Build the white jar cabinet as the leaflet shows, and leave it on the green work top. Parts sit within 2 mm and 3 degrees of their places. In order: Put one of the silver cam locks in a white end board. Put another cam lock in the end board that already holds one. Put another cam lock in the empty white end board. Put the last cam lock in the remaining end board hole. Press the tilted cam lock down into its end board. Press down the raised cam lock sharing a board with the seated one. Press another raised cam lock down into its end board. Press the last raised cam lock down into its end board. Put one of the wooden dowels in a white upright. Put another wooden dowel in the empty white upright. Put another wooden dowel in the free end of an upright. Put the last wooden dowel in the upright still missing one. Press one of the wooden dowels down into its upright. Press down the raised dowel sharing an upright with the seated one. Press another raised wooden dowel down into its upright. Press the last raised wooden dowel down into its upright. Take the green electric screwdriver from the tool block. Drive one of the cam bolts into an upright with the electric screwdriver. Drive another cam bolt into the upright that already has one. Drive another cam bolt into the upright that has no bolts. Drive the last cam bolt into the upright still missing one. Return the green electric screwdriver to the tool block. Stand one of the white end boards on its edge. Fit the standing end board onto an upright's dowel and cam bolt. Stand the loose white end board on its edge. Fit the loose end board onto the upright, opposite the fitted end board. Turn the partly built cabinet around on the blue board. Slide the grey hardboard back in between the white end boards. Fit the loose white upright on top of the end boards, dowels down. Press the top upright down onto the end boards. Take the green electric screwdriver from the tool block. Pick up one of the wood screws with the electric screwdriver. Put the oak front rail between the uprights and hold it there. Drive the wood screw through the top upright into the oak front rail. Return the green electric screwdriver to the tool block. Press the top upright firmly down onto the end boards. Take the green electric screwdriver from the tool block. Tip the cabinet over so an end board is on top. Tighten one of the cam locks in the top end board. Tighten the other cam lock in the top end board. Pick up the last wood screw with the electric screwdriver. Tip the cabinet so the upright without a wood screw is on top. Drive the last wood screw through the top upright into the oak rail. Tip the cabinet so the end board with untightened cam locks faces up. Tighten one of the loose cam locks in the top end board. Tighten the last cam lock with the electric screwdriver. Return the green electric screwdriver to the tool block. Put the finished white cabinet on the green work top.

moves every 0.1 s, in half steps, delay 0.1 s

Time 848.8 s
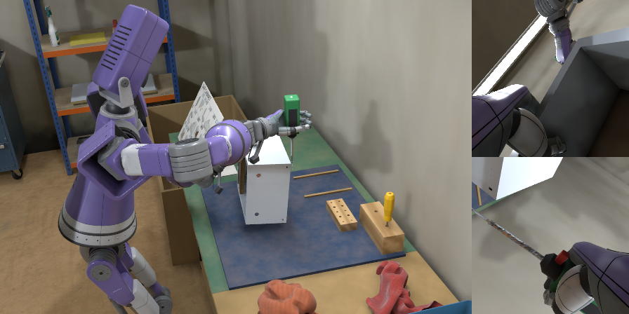C529 R545679614600506497503506600000t516546620i521559621m505547623r487564623e466653526 L505718661593496537492595531008t521470624i521445626m504448624r488451619e401747701

L487516531469496490500t499449470i498526484m501508496r501507497
Rr500501500 L490522528471498491500
Ri499494498r500506502 L491520526474498491500i498524486r501509496
R497498500 L493518521481500495500
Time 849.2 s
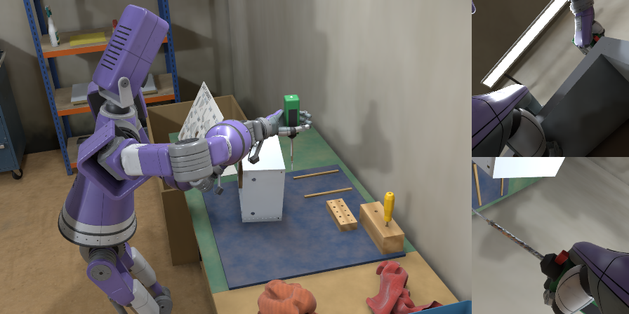C529 R545679614600506496503506600000t516546620i521559621m505547623r487559621e466653526 L503722668592499539497600509009t515472624i521448624m504447624r488447621e399748700

Rr500499499 L495516512490504497500t503448470m500507497
Rr501494498 L498516506497506497500
Ri500495499r501493498 L500518503500506500500
L503514500r501510495
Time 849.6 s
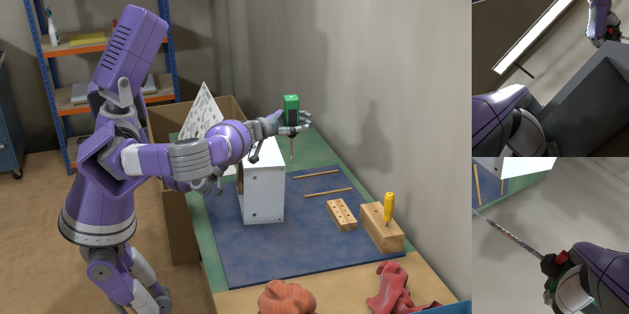C529 R545678614600506497503506600000t516546620i520558621m505547623r488561622e466653526 L502726671593500537500600500009t514472624i521448624m504447624r488447621e398748700

Rr499504501 L501508498502502501500
Ri500494498r499508502
Lr502511494
R499496502499498502500r500497499
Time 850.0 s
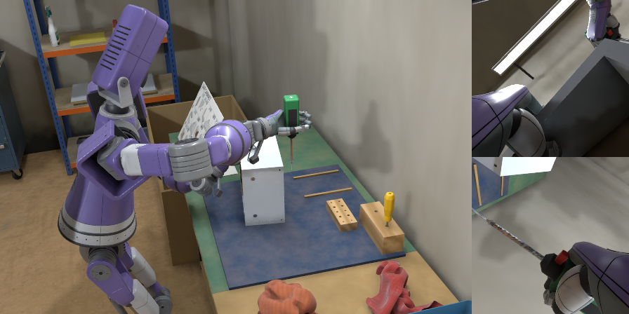C529 R545679614600506496503506600000t516546620i520559621m505547623r487562622e466653526 L502727671593499536501600500009t514471624i521447625m504446625r487447621e398748701

R491482514i500495499r501490497 L501500498
R481468529500496500500 Lt502457480i499520490m501506497r502509496
R466472557500492500500r500501500 L501498498t499485496i500507497m500502499r501503499
R455488577502490501500i500494498r499510503 Lt500501500i500499500m500499500r500499500
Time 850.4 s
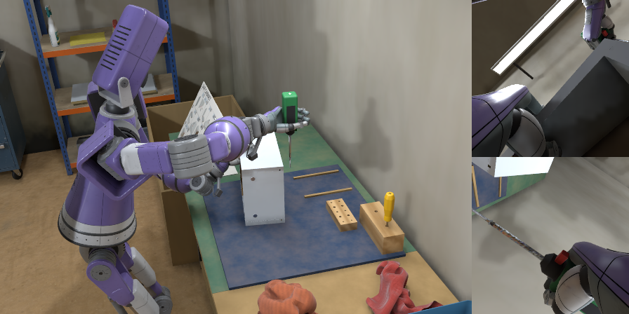C529 R543676617600506498501507600000t516546620i521559621m505547623r488556620e467650527 L502727671593499535501600500009t514471624i520447625m504446624r487447621e398748701

R446498590502490501500e530474561 Li501498500m499498500r499498500
R445500592500490500500r500499500e529472565 Lt500500499i500497500m500497500r499497500
R445496592500488500500i499495499r501490497e527474568 Lt500500499i500497500m500497500r500497500
R446498591499488502500e525480567 Lt501502499i500493500m500493500r500493500
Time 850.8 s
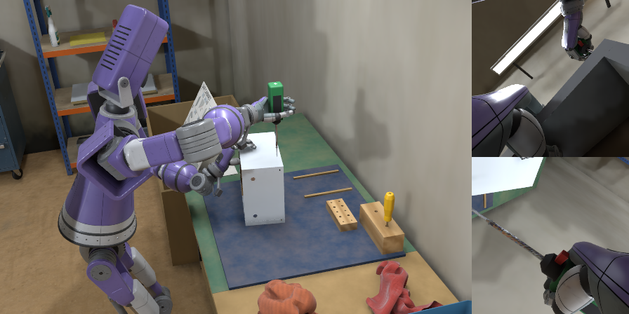C529 R533674634600506505494506600000t516546620i521558621m505547623r487565623e472645538 L502727671593500536500600500015t514475624i521445625m504445624r487445621e398748701

R445498592500488500500r500502500e523480576 L500500500t501506500i500488501m500488501r501489500
R446496591500488500500i500493498r499510503 Lt501507501i500486501m500486501r500485501
R446500591500488503500 Lt501504501i500489501
R448500589500488503500i500494498r500498499e512488580 L496500499t501500500i500494500
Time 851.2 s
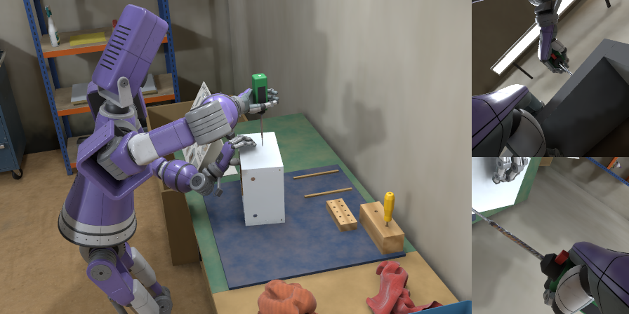C529 R522674654599506514486507599000t516546620i520559621m505547623r488561622e477641554 L502727671593500536500600500031t514479624i521434625m504433625r487434621e398748701

R446498588500488500500r501490496e508488582 L476498491m500498500
R446496590500488500500e504492586 L453500482t500498500r501499500
R450500583500490500500r500498500e501496581 L435502475
R455494574501490498500r499506503e497494567 L429494473t500502500i500497500m500497500r500497500
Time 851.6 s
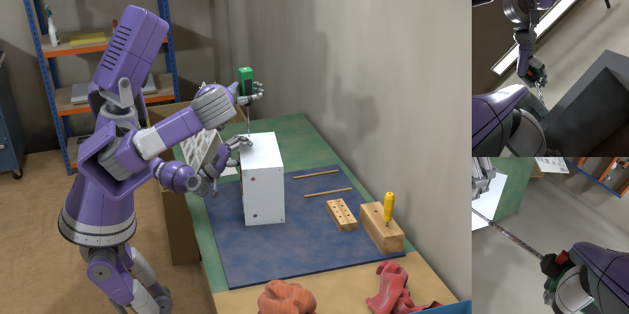C529 R511675673597507522478507597000t516546620i521558621m505547623r488556620e479640571 L497728669593500536499600500036t515480624i521428625m504428625r487428622e394749701

R469514550500492503500r499508503e502506545 L433504471509502502500t500505500i500495500m500495500r500495500
R485516524r500507502 L445502473520502501500
R495522509r500501500 L454502470533502504500t500503500
R497534503r501493498 L463506470543502504500t500501500
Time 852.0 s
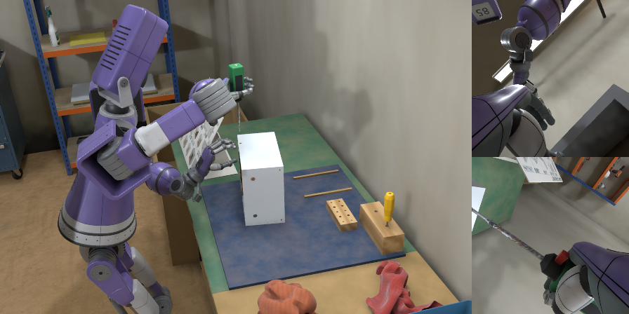C529 R504676685596506526473506596000t516546620i521558621m505547623r487563623e479640582 L484727664594498535499600507044t515483624i521424625m504424625r487423622e385747703

R497536500r501490497 L467506471547504505500
R498532499r500496499 L469506472547504505500
R500520500r499508502 L467506471549504507500
L469506472547502505500
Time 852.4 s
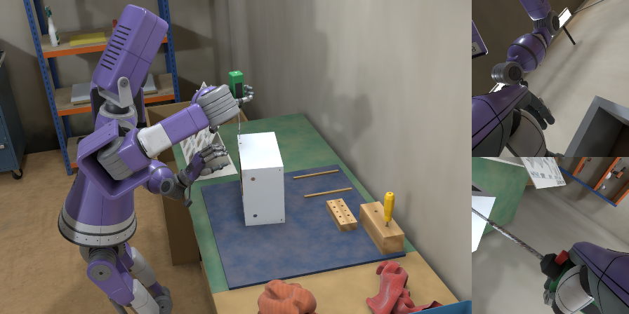C529 R503683685596506527473506596000t516546620i521558621m505547623r488556621e482646584 L476728657595491531496592539046t515484624i521423625m504423625r488422622e380743709

L474510471547504505500
Rr501492498 L486518470547504505500
Ri500495499r501489496 L500528472547504505500
L513538472549504507500
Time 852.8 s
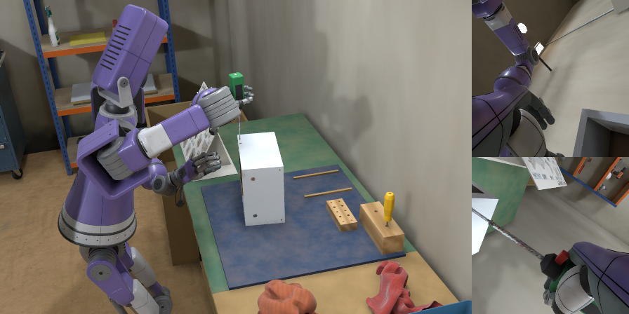C529 R503684685596506527473506596000t516546620i521558621m505547623r487564623e482646584 L471730651596486525493573568046t515484624i521423625m504423625r488422622e377739714

Rr499507502 L526546472549504507500
L534552471549502507500
L536554472547502505500
Rt503536476i499494498r501496499 L536554472546504507500
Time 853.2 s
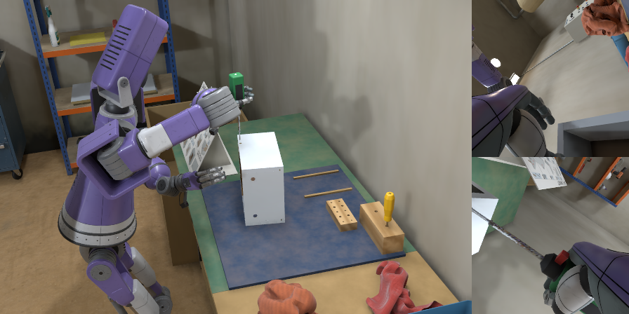C529 R503684685596506527473506596000t516546620i521559621m505547623r487562622e482646584 L476739644597482517492544589046t515484624i521423625m504423625r488422622e380740714

Rr501490497 L536550472546504507500
Rr501492498 L533550473545504508500
Rr500504501 L525540479535502505500
Rr499510503 L517528486525502505500
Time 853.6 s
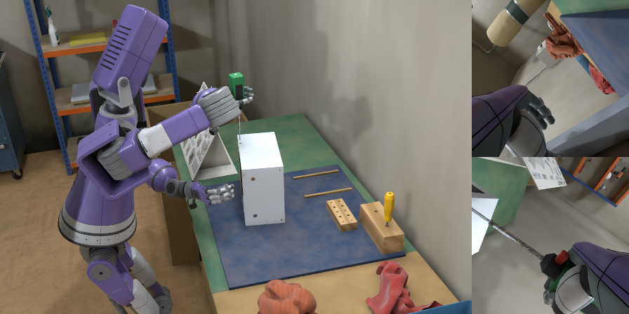C529 R503684685596506527473506596000t516546620i520558621m505547623r488556621e482646584 L483750638598482509493512599046t515484624i521423625m504423625r488422622e384743711

L511512493513502503500
Rr500498499 L503504497
Rr501491497 L500500500
hold
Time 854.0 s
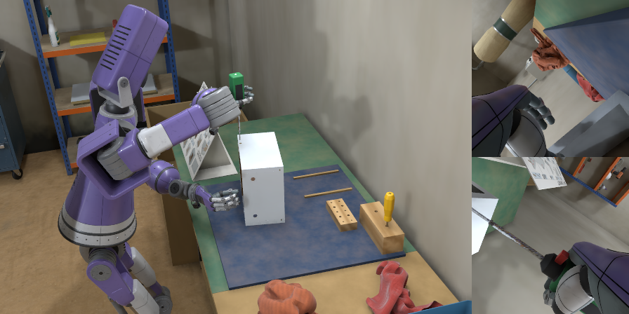C529 R503684685596506527473506596000t516546620i520558621m505547623r487565623e482646584 L486754636598482506494499600046t515484624i521423625m504423625r488422622e384744708

Rr500498500
Rr499507502
Rr499509503
Rr500505501
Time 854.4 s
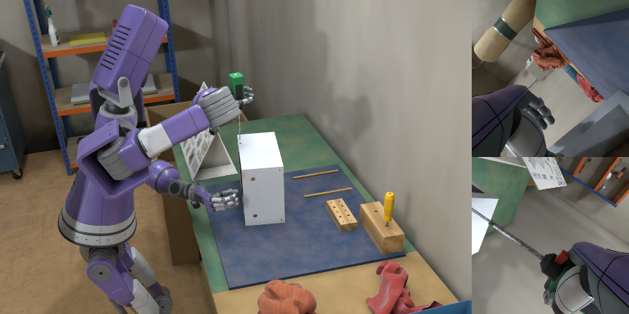C529 R503684685596506527473506596000t516546620i520558621m505547623r488558621e482646584 L486754636598483506494500600046t515484624i521423625m504423625r488422622e384744708

Rr501495498 L498502499
Rt502536476i500495499r501491497
Rr501491497 L500500500
Rr500500501
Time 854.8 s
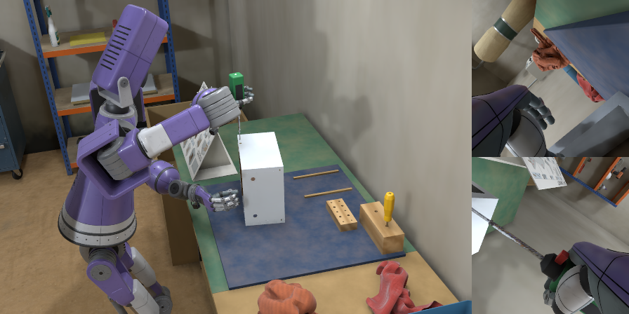C529 R503684685596506527473506596000t516546620i520558621m505547623r488560621e482646584 L486754636598483506494500600046t515484624i521423625m504423625r488422622e384744708

R498502499i500494498r499508503
R500508497i500493498r499510503
R503512497i500494498r499505501
R503512497r500497499
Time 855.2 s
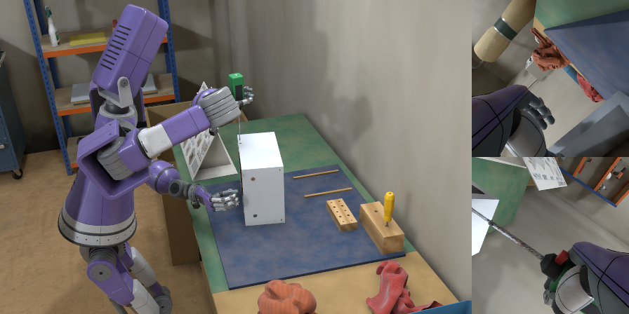C529 R503685685596506527473506596000t516546620i521558621m505547623r487563623e482647584 L486754636598483506494500600046t515484624i521423625m504423625r488422622e384744708

R501510498r501490497e499500504
R500506500r501492497
R499504502r500501500
Rr499509502
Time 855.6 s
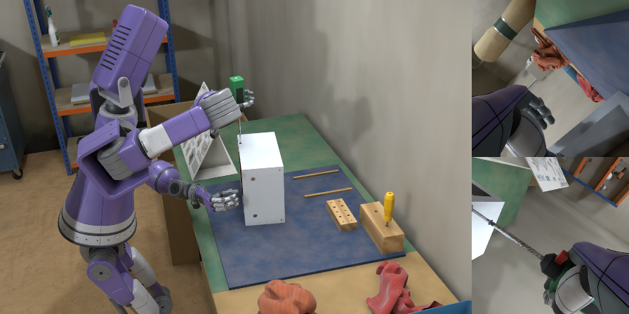C529 R504687685596506527473506596000t516546620i521558621m505547623r488557621e482648584 L486754636598483506494500600046t515484624i521423625m504423625r488422622e384744708

R498506499r499507502
R498508499r500497499
R500510500r501490497
hold
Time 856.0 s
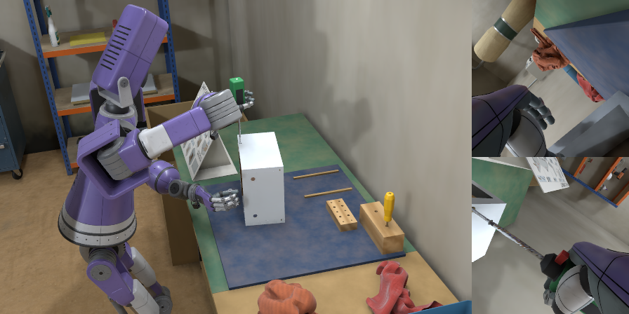C529 R504689685596506527473506596000t516546620i521558621m505547623r487563622e483649585 L486754636598483506494500600046t515484624i521423625m504423625r488422622e384744708

R500500500r500502501
Rr499511503
hold
R500502500r500501500
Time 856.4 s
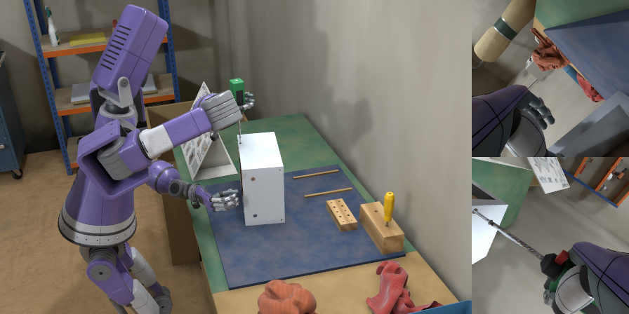C529 R504689685596506527473506596000t516546620i521558621m505547623r488561622e483649585 L486754636598483506494500600046t515484624i521423625m504423625r488422622e384744708

R500508500i500495499r501489497
R500514500
R498516499r501496499
R498516499i499494498r499510503
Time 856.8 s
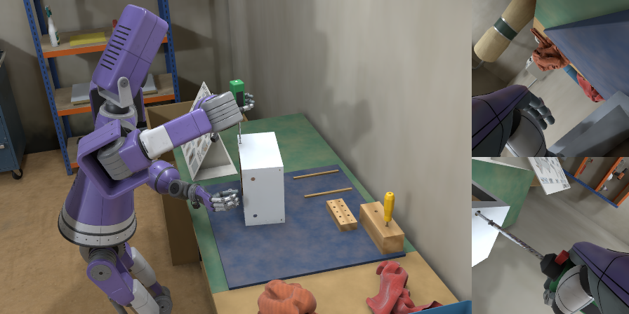C529 R504691685596506527473506596000t516546620i521559621m505547623r488557621e483651585 L486754636598483506494500600046t515484624i521423625m504423625r488422622e384744708

R500516500
R500518500r499507502
R500518500t503536476r501493498
R501518498i500495499r501488496
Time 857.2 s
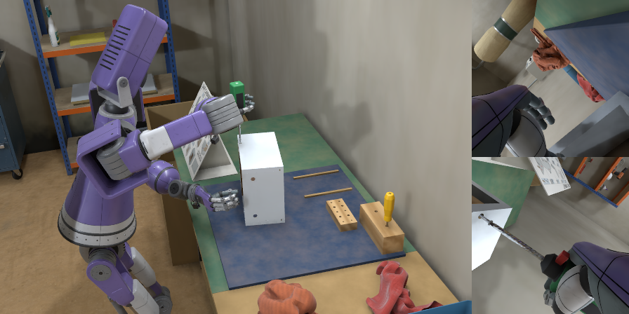C529 R504692685596506527473506596000t515546620i520558621m505548623r487565623e484652585 L485754636598483506494500600046t515484624i521423625m504423625r488422622e384744708

Rr501492497
R498518499t507536476m501488494r500502500
hold
R498518499r499503501
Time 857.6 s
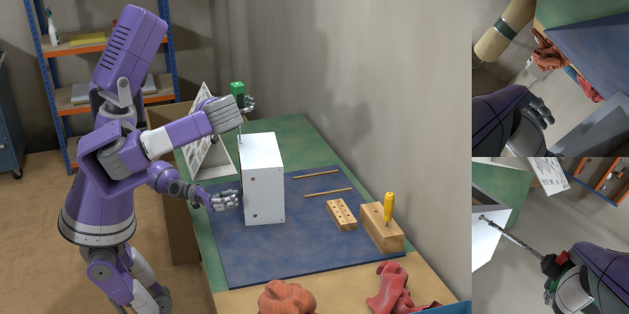C529 R504693685596508527473505596000t515546620i520559621m504548623r488557620e484652585 L485754636598483506494500600046t515484624i521423625m504423625r488422622e384744708

Rr500495498
Rr500493497
R499516502r501496499
R499516502r500503501
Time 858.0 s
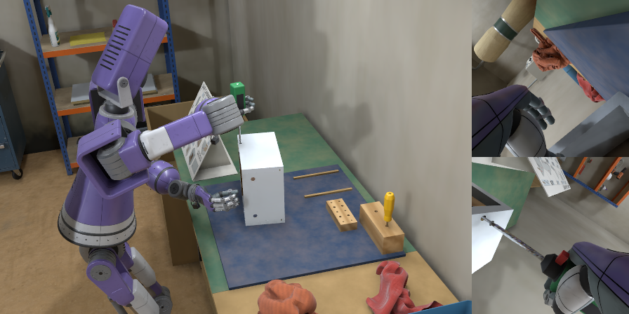C529 R504693685596508527473505596000t516546620i520559621m504547623r488556620e484652585 L485754636598483506494500600046t515484624i521423625m504423625r488422622e384744708

Rr500507503
R500516500
Rr500498499
R498516499r500494498
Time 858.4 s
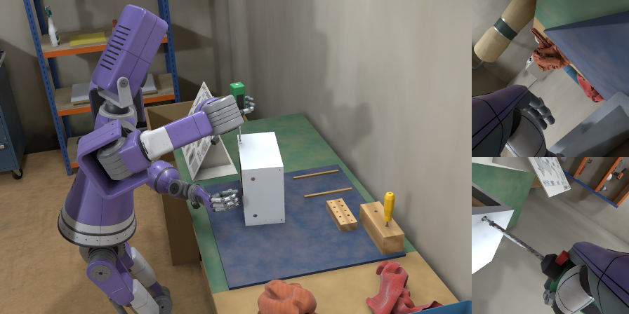C529 R504693685596508527472506596000t516546620i520559621m504547623r488560622e484653585 L485754636598483506494500600046t515484624i521423625m504423625r488422622e384744708

R497516500
R499516502r500501500
Rt506536476r500506502
hold
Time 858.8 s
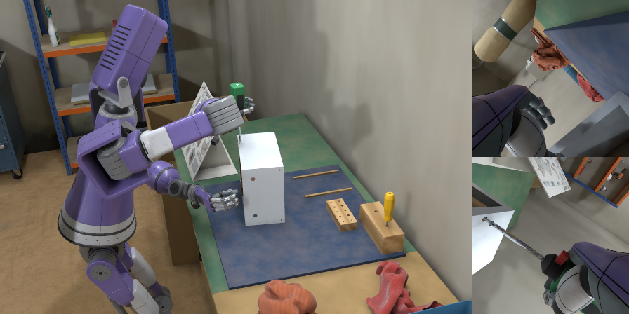C529 R504694685596508527472506596000t516546620i520559621m504547623r488555620e484653585 L485754636598483506494500600046t515484624i521423625m504423625r488422622e384744708

Rr500499500
Rr500494497
hold
Rr500500499
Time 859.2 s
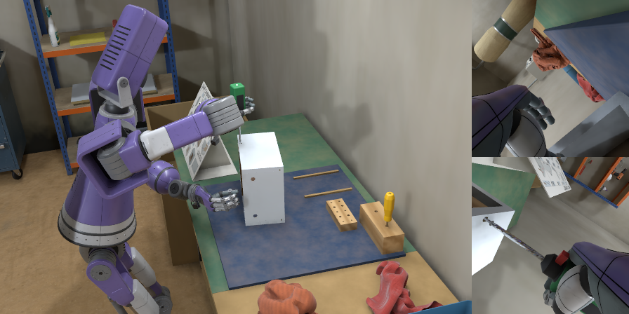C529 R504694685596508527472506596000t515546620i520559621m504547623r488558620e484653585 L485754636598483506494500600046t515484624i521423625m504423625r488422622e384744708

hold
hold
Rr500498500
hold
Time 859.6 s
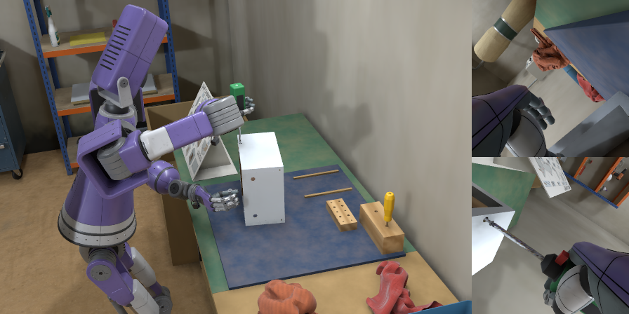C529 R504694685596508527472506596000t516546620i520559621m504547623r488557619e484653585 L485754636598483506494500600046t515484624i521423625m504423625r488422622e384744708

hold
Rt505536476r500503501
Rm502487493r500506502
hold
